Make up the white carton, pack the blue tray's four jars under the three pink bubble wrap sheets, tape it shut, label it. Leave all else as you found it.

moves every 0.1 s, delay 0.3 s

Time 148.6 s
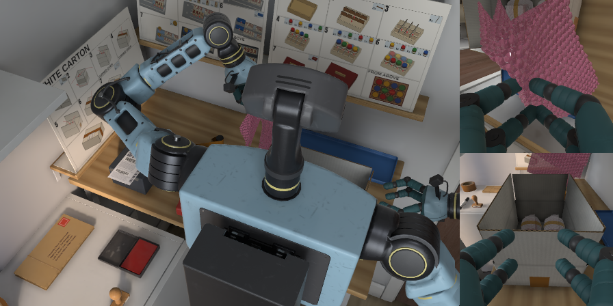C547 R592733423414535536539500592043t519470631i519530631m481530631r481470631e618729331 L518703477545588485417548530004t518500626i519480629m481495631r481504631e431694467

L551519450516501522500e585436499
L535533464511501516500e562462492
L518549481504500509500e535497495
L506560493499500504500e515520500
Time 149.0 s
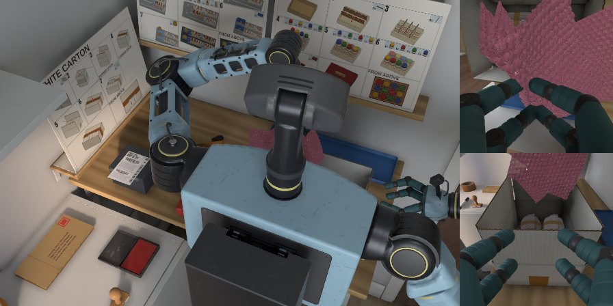C547 R593733423413534536539500592043t519470631i519530631m481530631r481470631e618729331 L541705456518598499410517540003t519500626i519481629m481495631r481504631e465681479

L500568500497500502500e503530503
L498570501496500501500
L499568500496500500500
L499565498496500500500e497540500
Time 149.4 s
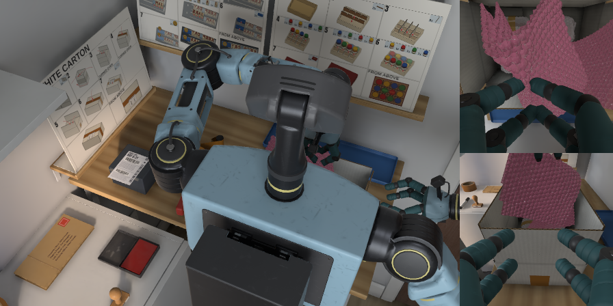C547 R592733423413534536539500592043t519470631i519530631m481530631r481470631e618729331 L551719446502600508409499541003t519500626i519481629m481495631r481504631e482674478

L499559499
L498553499498500500500
L498544500498500500500
L498536500
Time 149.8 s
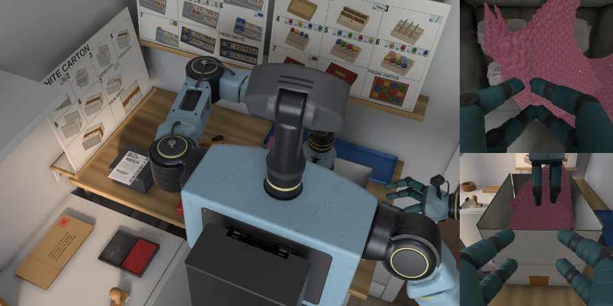C547 R593733423413534536539500592043t519470631i519530631m481530631r481470631e618729331 L551743447500600503409499541003t519500626i519481629m481495631r481504631e482686478

L498526500
L498518500
L498510500
hold
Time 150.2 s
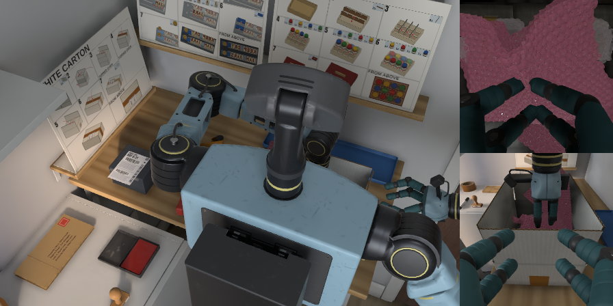C547 R592733423413534536539500592043t519470631i519530631m481530631r481470631e618729331 L551761447499600501409499541003t519500626i519481629m481495631r481504631e482696477

hold
hold
hold
hold
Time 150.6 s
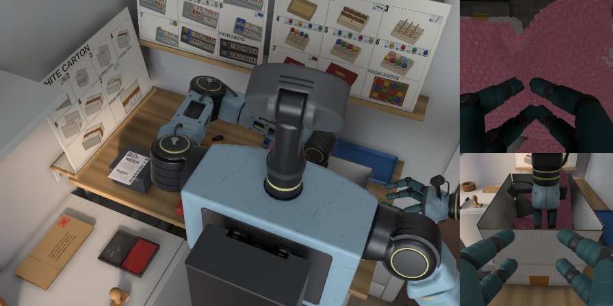C547 R592733423413534536539500592043t519470631i519530631m481530631r481470631e618729331 L551764447500600501409499541003t519500626i519481629m481495631r481504631e482698477

hold
L498500500
hold
hold
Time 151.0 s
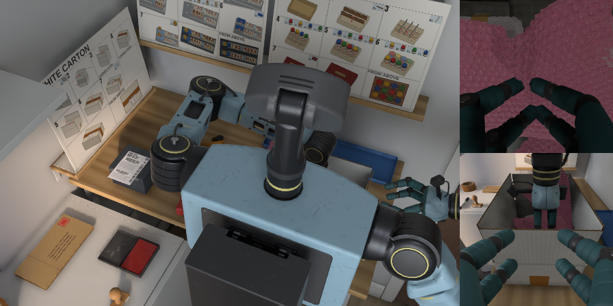C547 R592733423413534536539500592043t519470631i519530631m481530631r481470631e618729331 L551764447500600501409500541003t519500626i519481629m481495631r481504631e481698477

hold
Lt500479485i500538476m500543460r500457460
Lt500493495i500526487m500529478r500471478
Lt500523505i500497501m500493498r500507498
Lt500544505i500473502m500460500r500540500
Lt500543503i500466502m500458500r500543500
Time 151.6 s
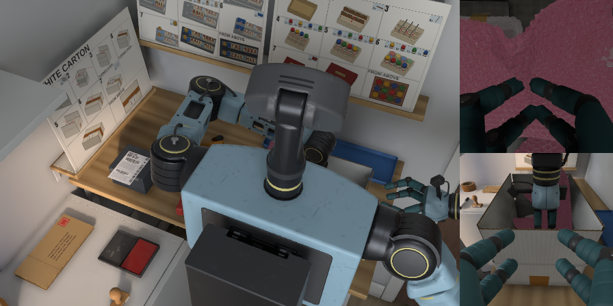C547 R592733423413534536539500592043t519470631i519530631m481530631r481470631e618729331 L551764447500600501409500541003t519500626i519481629m481495631r481504631e481698477

Lt500530499i500472501m500465500
Lt500512499i500487500
Lt500503500r500507499
Li500499500
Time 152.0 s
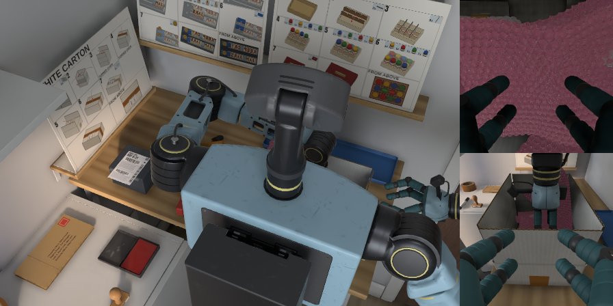C547 R592733423413534536539500592043t519470631i519530631m481530631r481470631e618729331 L551764447500600501409500541067t519542632i519459631m481463632r481537632e481698477

hold
hold
hold
L499498499
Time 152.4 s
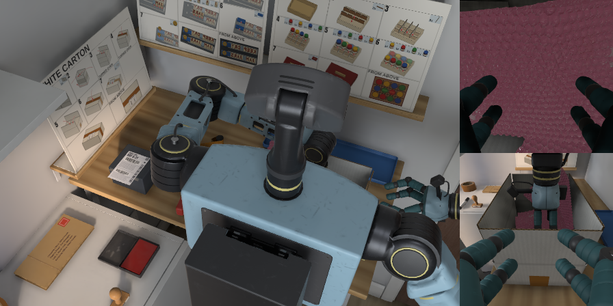C547 R592733423413534536539500592043t519470631i519530631m481530631r481470631e618729331 L551764447500600501409500541081t519548631i519451631m481453631r481548631e481698477

L498494499
L498487500
L497472501
L497456500
L495440499
L492431499e495468504
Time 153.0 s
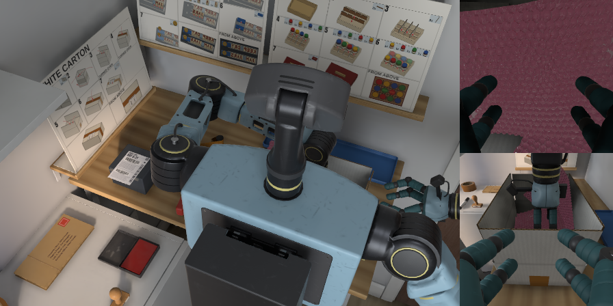C547 R592733423413534536539500592043t519470631i519530631m481530631r481470631e618729331 L550763447500600501409500541081t519548631i519451631m481453631r481548631e481697477

Re501500501 L485426498e491464503
L479428496502500500500e486465503
L470434496505500498500e480468501
L464443496508500497500e474470500
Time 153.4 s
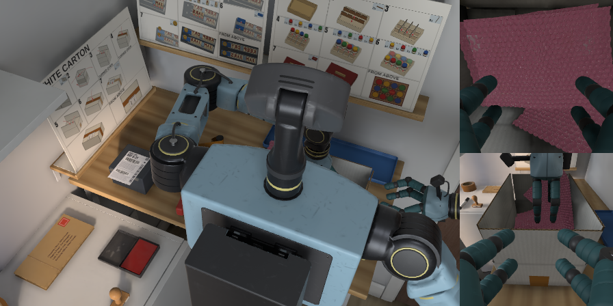C547 R593733423413534536539500592043t519470631i519530631m481530631r481470631e618729331 L549741447501600501409500541081t519548631i519451631m481452631r481548631e479686479

L465458498508500497500
L471472499508500498500
L483486499
L492494500
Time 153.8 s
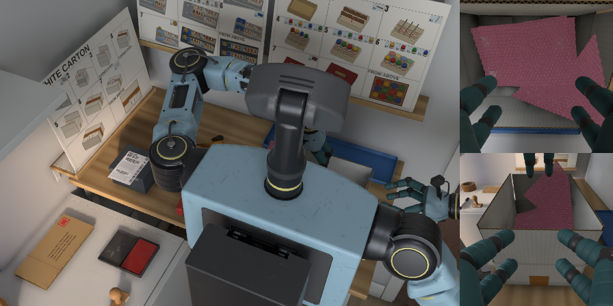C547 R592733423413534536539500592043t519470631i519530631m481530631r481470631e618729331 L539719446504600508409501541081t519548631i519451631m481452631r481548631e470675479

hold
L499499500500500500500
L498499499
hold
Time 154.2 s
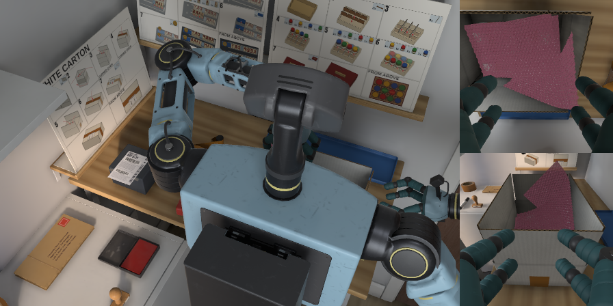C547 R592733423413534536539500592043t519470631i519530631m481530631r481470631e618729331 L534714446506599513409500541081t519548631i519451631m481452631r481548631e467673479

R498499499501500501500
R499498499502501504500
R501495499504501509500
R502492499507501516500
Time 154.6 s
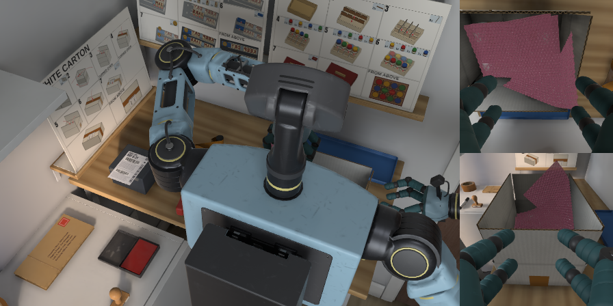C547 R592733423413534536539500592043t519470631i519530631m481530631r481470631e618729331 L534714446506599513409500541081t519548631i519451631m481452631r481548631e467673479

R503489499510501521500
R502490499510502521500
R501491499508501517500
R500495500504501510500
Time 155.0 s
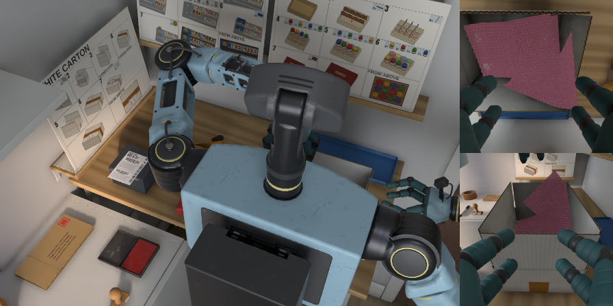C547 R593731423411525538540500592043t519470631i519530631m481530631r481470631e615731331 L534714446505599513409500541081t519548631i519451631m481452631r481548631e467673479

hold
hold
hold
hold
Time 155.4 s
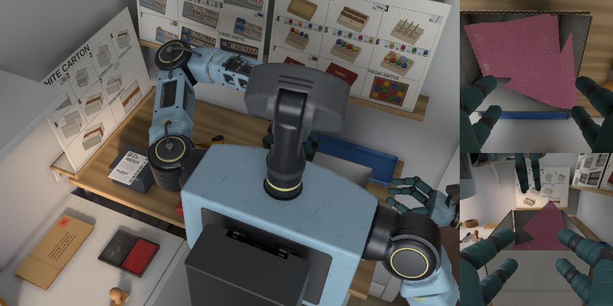C547 R594728423409501541541500591043t519470631i519530631m481530631r481470631e610736332 L534714446506599513409500541081t519548631i519451631m481452631r481548631e467673479

hold
R498499499
hold
hold
R498500500
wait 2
R499499499
L498500502t500488500i500512500m500512500r500487500
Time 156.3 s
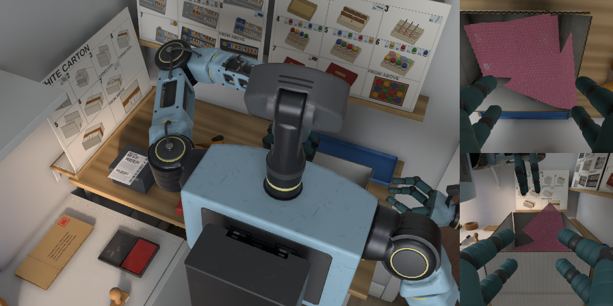C547 R594728423409500541541500591043t519470631i519530631m481530631r481470631e609736332 L534714446505599513409500541081t519548631i519451631m481452631r481548631e467673479

L496501506499500501500
L492502514497500501500t500488500i500512500m500512500r500487500
L488503522496500502500t500488500i500512500m500512500r500488500
L485504530495500502500t500488500i500512500m500512500r500488500
L483504535494500503500t500497499i500505499m500505499r500495499
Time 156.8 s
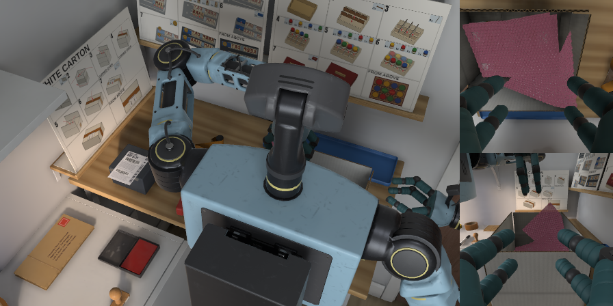C547 R594728423409500541541500591043t519470631i519530631m481530631r481470631e609736332 L533714447505599512409499541061t519538631i519461631m481462631r481538631e466673479

L482506536494500503500t500486496i500522494m500522494r500478494
L483508534495500503500t500496499i500506499m500506499r500495499
L486512529496500502500t500486496i500520494m500520494r500481494
L490516522t500504502i500494502m500493502r500507502
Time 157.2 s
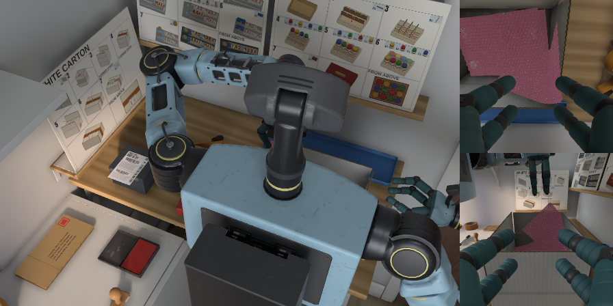C547 R594728423409500541541500591043t519470631i519530631m481530631r481470631e609736332 L528715458502600505409500541040t519528631i519471631m481472631r481527631e458677478

L493520515499500501500r500508503
L495522510
L497522506
L498521503i500498501m500498501
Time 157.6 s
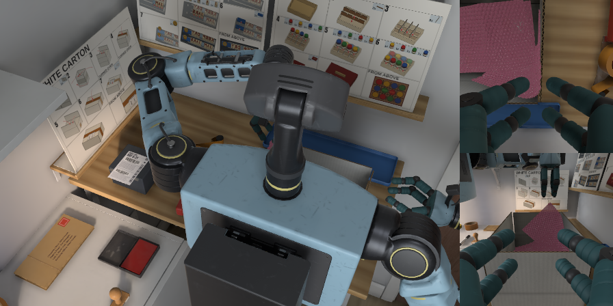C547 R594728423409501541541500591043t519470631i519530631m481530631r481470631e609736332 L524720468500600500409500542021t519520629i519483629m481483629r481517628e450680477

L499519500
L499517499
L499514499
L499511499
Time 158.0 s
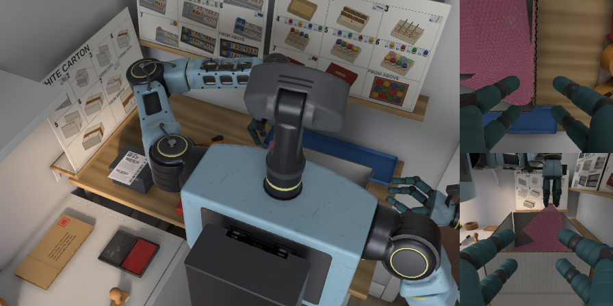C547 R594728423409500541541500591043t519470631i519530631m481530631r481470631e609736332 L523728470499600500409499541033t519525631i519475631m481475631r481525631e448684476

L499507499
hold
hold
hold
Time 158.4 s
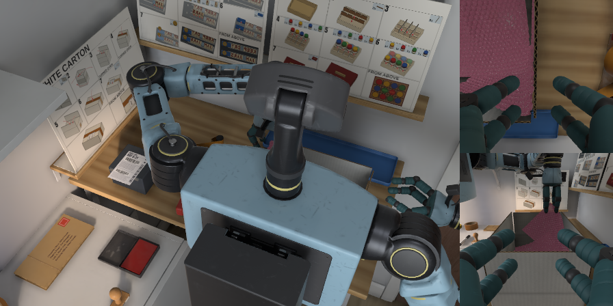C547 R594728423409500541541500591043t519470631i519530631m481530631r481470631e609736332 L523733470499600500409499541034t519525631i519475631m481475631r481525631e448686476

Lt500495500i500505500m500505500r500495500
hold
Lt500495500i500505500m500505500r500495500
Lt500495500i500505500m500505500r500495500
Lt500495500i500505500m500505500r500495500
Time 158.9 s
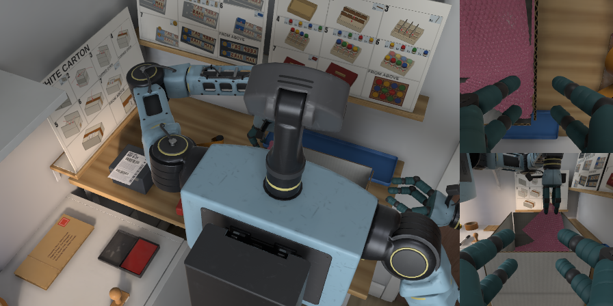C547 R594728423409500541541500591043t519470631i519530631m481530631r481470631e609736332 L523733470500600500409499541029t519522631i519477631m481477631r481523631e448687476

Lt500495500i500505500m500505500r500495500
Lt500495500i500505500m500505500r500495500
Lt500495500i500505500m500505500r500495500
Lt500495500i500505500m500505500r500495500
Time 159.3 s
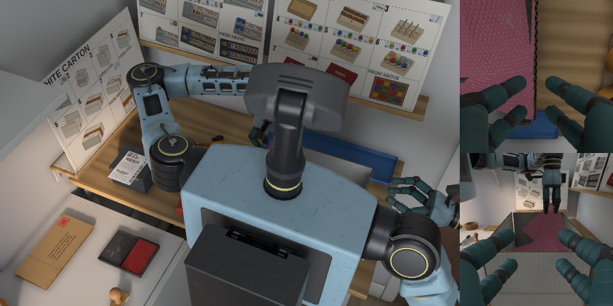C547 R594728423409500541541500591043t519470631i519530631m481530631r481470631e609736332 L523733470500600500409499541017t519516631i519483631m481483631r481517631e448687476

Lt500495500i500505500m500505500r500495500
Lt500495500i500505500m500505500r500495500
Lt500495500i500505500m500505500r500495500
Lt500495500i500506500m500506500r500495500
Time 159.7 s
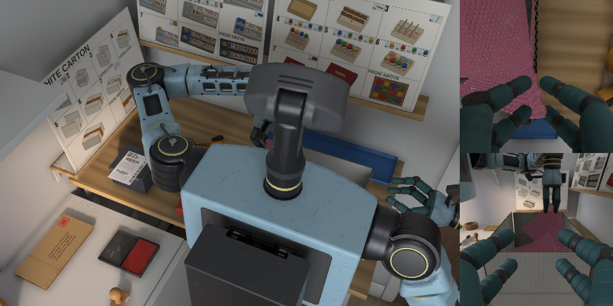C547 R594728423409500541541500591043t519470631i519530631m481530631r481470631e609736332 L523733470500600500409499541006t519510631i519488631m481488631r481512631e448687476

Lt500494499i500507499m500507499r500494499
Lt500497499i500503499m500508499r500493499
Lm500504499r500492499
Lt500490495i500516493m500514493r500486493
Lt500478487i500534479m500533479r500469479
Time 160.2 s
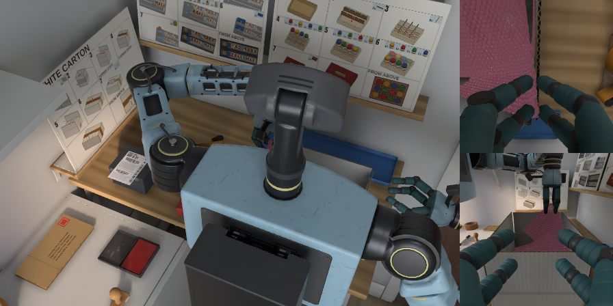C547 R594728423409500541541500591043t519470631i519530631m481530631r481470631e609736332 L523733470500600500409499541002t519507633i519489633m481491633r481509632e448687476

Lt500473483i500540472m500540471r500463471
Lt500473483i500540471m500540470r500463471
Lt500472482i500540470m500540469r500462470
Li500541469m500541468r500462469
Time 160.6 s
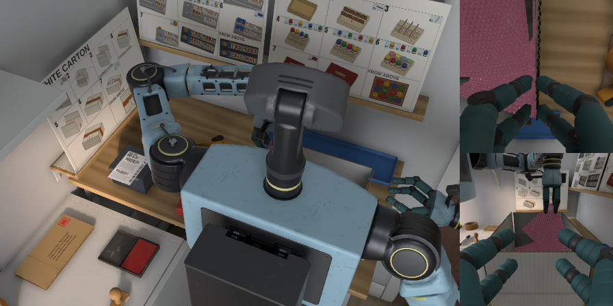C547 R594728423409500541541500591043t519470631i519530631m481530631r481470631e609736332 L523733470500600500409499541000t519506632i519490632m481491633r481507632e448687476

Lt500471481i500542468m500541468r500461469
Lt500471480i500542467m500541467r500460467
Lt500470479i500543465m500542465r500460466
L499497499t500469479i500543464m500542464r500459465
L499494500t500469478i500544463m500543463r500458464e500493501
Re501500500 L499488500500500499500t500468477i500545462m500543462r500458462e500492500
L498484500i500545460m500544461r500457461
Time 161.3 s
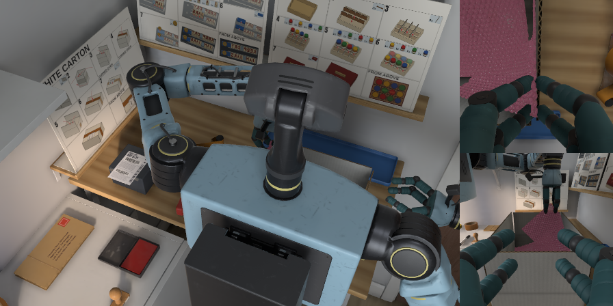C547 R594728423409500541541500591043t519470631i519530631m481530631r481470631e609736332 L523733470499600500409499541000t519506632i519491632m481493632r481506632e448687476

L497475499499500497500t500467476i500546459m500545460r500457460
L497471498498500495500t500467475i500546458m500545459r500456459
L495467498496500492500
L495464499495500490500
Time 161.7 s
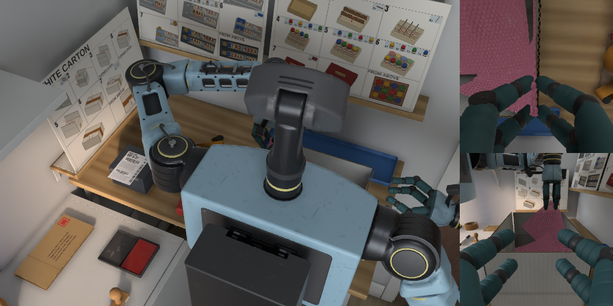C547 R594727423409500541541500591043t519470631i519530631m481530631r481470631e610736332 L523729470500600500409500541000t518506632i519491632m481493632r481506632e447685476

L494463499495500489500
L494461499495500489500
L495460498495500489500
L496459497494500489500
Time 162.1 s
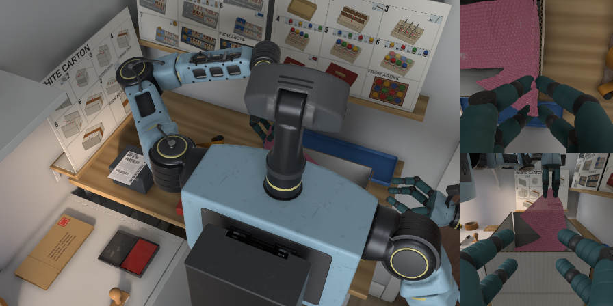C547 R594728423409500541541500591043t519470631i519530631m481530631r481470631e610736332 L522716469512599495410513541000t518506631i519492632m481493632r481506632e442681474

L497458496494500488500
L497458496494500488500e489490493
L497459496494500489500
L496462498495499490500
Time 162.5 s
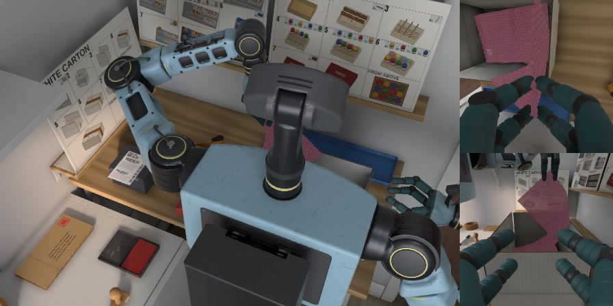C547 R594728423409500541541500591043t519470631i519530631m481530631r481470631e610736332 L521703469523597490412525540000t518506631i519492632m481492632r481506632e438679472

L497468498496500492500m500546458
L497477498497500494500
L498488498
hold
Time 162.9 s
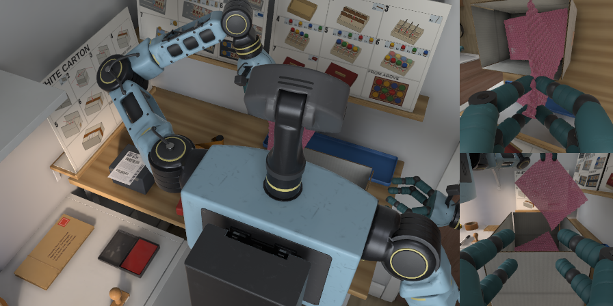C547 R594728423409500541541500591043t519470631i519530631m481530631r481470631e610736332 L521689468536592484416539538000t518505631i519492632m481491632r481505631e435676470

L500499499
hold
hold
hold
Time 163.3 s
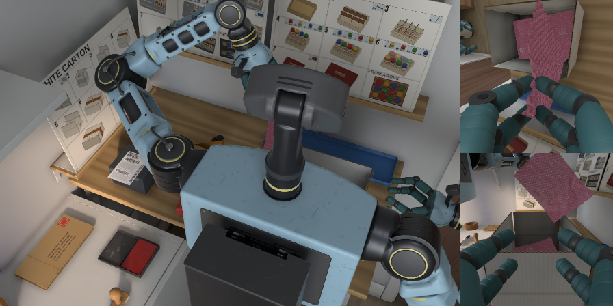C547 R594728423409500541541500591043t519470631i519530631m481530631r481470631e610736332 L520685467539590482418543537000t518505631i519492632m481491632r481505631e434676470

hold
hold
L500500498
hold
hold
L499499499500500499500
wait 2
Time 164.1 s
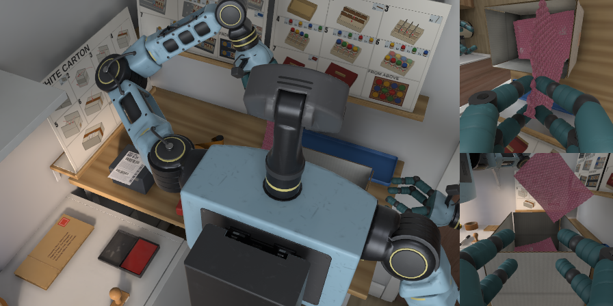C547 R594728423409500541541500591043t519470631i519530631m481530631r481470631e610736332 L521685467539590482418543537000t518505631i519492632m481491632r481505631e434676470

hold
L503500493500501500500
L508501486500502501500
L516501474501505501500
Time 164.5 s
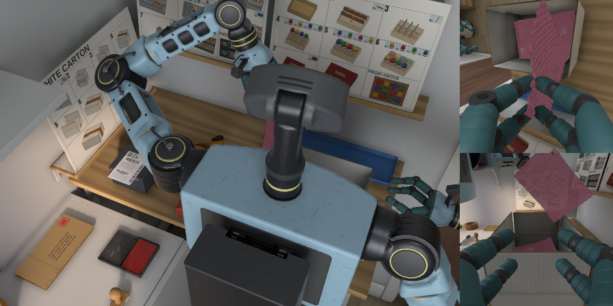C547 R594728423409500541541500591043t519470631i519530631m481530631r481470631e610736332 L521685467540590482418544537000t518505631i519492632m481491632r481505631e434676470

L523502464501507501500
L528502456501508501500
L530503453500508501500e535488512
L531503452500508501500
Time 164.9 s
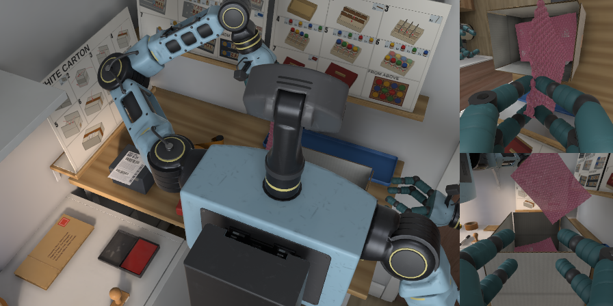C547 R593728423409501541541500591043t519470631i519530631m481530631r481470631e610736332 L524686462538591481419542540000t518505631i519492632m481491632r481505631e439674472

L531504453500508501500
L530505454501507501500
L530506457501505500500
L530507459501503500500
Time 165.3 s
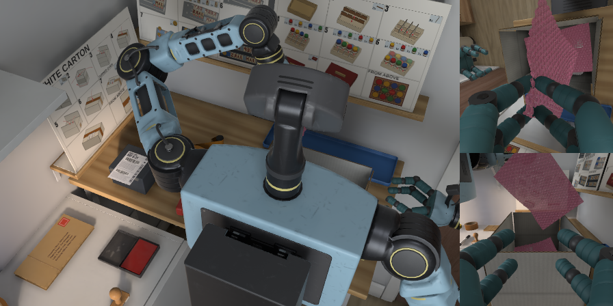C547 R594728423409500541541500591043t519470631i519530631m481530631r481470631e610736332 L535687446534591479422540548000t518505631i519492632m481491632r481505631e452670476

L529509461500502500500e542487498
L528509463500502501500e541487496
L526508466e539489494
L521506472500502500500e532492494
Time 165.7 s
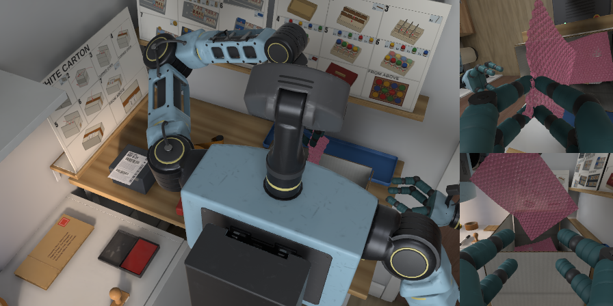C547 R594728423409500541541500591043t519470631i519530631m481530631r481470631e610736332 L544689433532592478424538553000t518505631i519492632m481492632r481505631e464667477

L515504480
L508503489
L502501495500500499500
hold
